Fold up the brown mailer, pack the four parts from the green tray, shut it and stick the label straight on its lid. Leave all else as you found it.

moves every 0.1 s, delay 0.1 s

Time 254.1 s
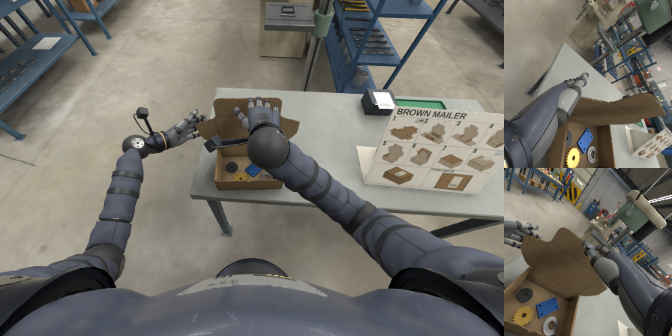C558 R506609341500594535498465594026t560603574i526639601m504648608r482642601l459616592e569620283 L465632364598518505511467406028t556396574i526360601m505347603r482355597l461379588e418627258 E500559

R500499502t496501501l502507493
R498497512501500500500
R496495523502500500500
R495500527501500500500r500503496
R495506524499500500500
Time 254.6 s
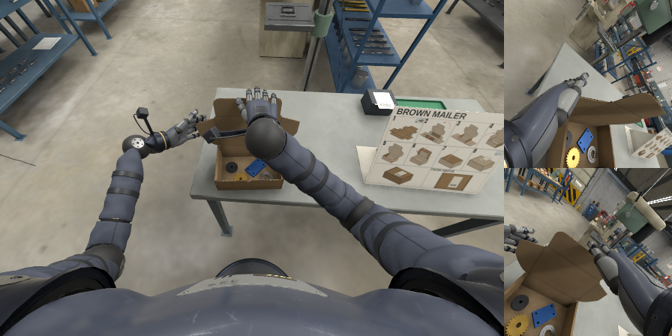C558 R505608350500593536498464593030t555604575i527643597m505653602r482642602l460623585e568618286 L465632364598518505511467406028t556396574i526360601m505347603r482355597l461379588e419627258 E500559

R496510515
R498512506
R500513501
R500512500
R500508500
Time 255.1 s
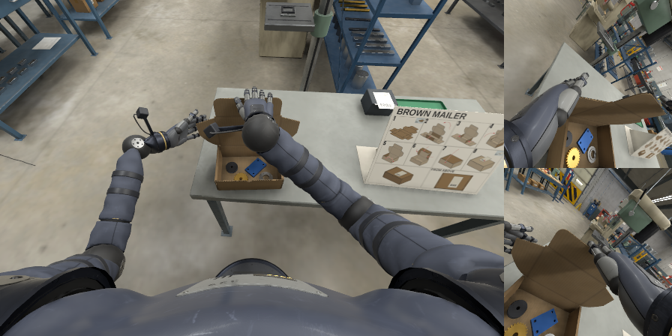C558 R503614354500594535498465594030t555604575i527643597m504653602r483642601l460623585e568619285 L465632364598518505511467406028t556396574i526360601m505347603r482355597l461379588e418627259 E500559

hold
R500501500499500500500
hold
Rr500503496
R500500499
R500500494r500503495
